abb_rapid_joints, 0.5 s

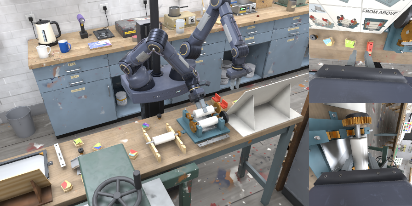R joints -29 59 20 114 -114 61 45, 461 70 105, 74 1 -67, 67 0 74, 43. L joints 10 16 -4 113 -25 49 2, 391 321 156, 0 0 -100, -1 -100 0, 24. Torso joints 585. Base. Camera 1437 -579 964, -77 29 -57, 38 92 -5
T_ROB_R: MoveAbsJ [-29.2,59.0,19.7,113.5,-114.2,61.2,45.0], vmax, fine, tool0;
T_ROB_R: g_MoveTo 43.3;
T_ROB_L: MoveAbsJ [9.7,16.2,-4.3,112.6,-24.8,48.9,1.9], vmax, fine, tool0;
T_ROB_L: g_MoveTo 24.4;
Set_torso [585.1];
Set_base [0.0,0.0,0.0];

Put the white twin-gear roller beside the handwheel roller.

T_ROB_R: MoveAbsJ [-28.9,64.3,17.8,113.1,-119.8,62.5,50.6], vmax, fine, tool0;
T_ROB_R: g_MoveTo 33.2;
Set_base [0.2,0.1,0.0];
